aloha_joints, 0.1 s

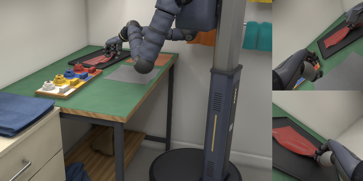R joints 26 12 -31 77 -3 -42 32, 669 -124 44, 33 3 -94, 94 9 33, 0, tips 15 45 124, 23 53 126, 3 50 126, -12 47 122, -27 49 109. L joints 13 19 -39 117 -12 -84 49, 495 112 101, 16 2 -99, -98 -13 -16, 29, tips 15 -25 124, 21 -69 125, 4 -69 125, -12 -69 122, -27 -72 109. Torso joints 776. Base. Camera -579 1457 596, 52 -76 -38, -83 -56 0
[0.224, 0.328, -0.679, 2.038, -0.203, -1.459, 0.858, 0.30, 0.015, -0.025, 0.124, 0.021, -0.069, 0.125, 0.004, -0.069, 0.125, -0.012, -0.069, 0.122, -0.027, -0.072, 0.109, 0.450, 0.216, -0.543, 1.342, -0.050, -0.739, 0.551, 0.00, 0.015, 0.045, 0.124, 0.023, 0.053, 0.126, 0.003, 0.050, 0.126, -0.012, 0.047, 0.122, -0.027, 0.049, 0.109, 0.776, 0.000, 0.000, 0.000]

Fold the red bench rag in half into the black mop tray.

[0.138, 0.396, -0.669, 2.157, -0.178, -1.504, 0.871, 0.30, 0.015, -0.025, 0.124, 0.021, -0.069, 0.126, 0.004, -0.070, 0.126, -0.012, -0.069, 0.122, -0.027, -0.072, 0.109, 0.392, 0.213, -0.521, 1.377, -0.142, -0.667, 0.593, 0.00, 0.021, 0.085, 0.098, 0.018, 0.026, 0.112, 0.005, 0.037, 0.118, -0.012, 0.046, 0.122, -0.027, 0.049, 0.109, 0.776, 0.000, 0.000, 0.000]
